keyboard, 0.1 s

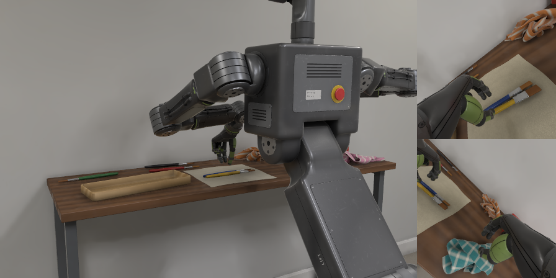R 356 247 1556, 0 100 0, -60 0 80, 25, tips 15 27 124, 24 66 126, 7 67 125, -10 40 66, -21 39 60. L 69 317 1480, 0 100 -1, 52 -1 -86, 28, tips 15 -25 124, 24 -68 126, 6 -68 125, -10 -40 66, -21 -39 59. Base. Camera 376, 0 16 99, 100 0 0

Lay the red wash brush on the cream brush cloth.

L> a14 r2 w5 e1
